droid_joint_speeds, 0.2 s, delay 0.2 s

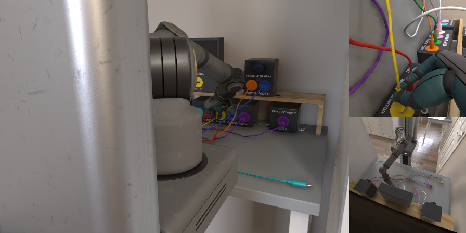R joints -33 79 -54 66 -61 -60 23, 673 131 48, 63 -4 -78, 0 100 -5, 0, tips 14 30 105, 13 48 106, 6 37 56. Torso joints 580. Base. Camera -354 -246 363, 84 46 -28, 47 -88 -3

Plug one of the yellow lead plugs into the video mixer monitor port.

[0.12, 0.09, -0.01, -0.26, -0.05, 0.04, 0.13, 1.00, 0.000, 0.000, 0.000, 0.000, 0.000, 0.000, 0.000, 0.000, -0.005, 0.000, 0.000, 0.000, 0.00]
